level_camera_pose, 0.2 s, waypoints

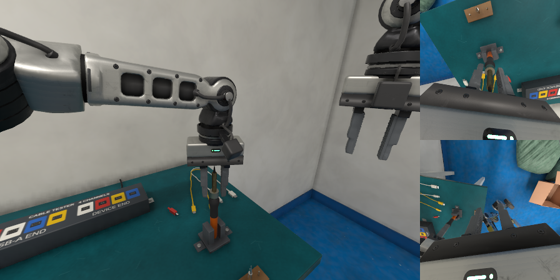R 276 120 284, 0 100 0, 82 0 -57, 34. L 9 240 330, 0 100 -1, -100 0 -8, 30. Base. Camera 387, 0 34 94, 100 0 0
R569530321500600500582500443034 L502560332500600499400500492030 B500500500

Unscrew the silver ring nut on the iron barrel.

L502560332500600500408500540030
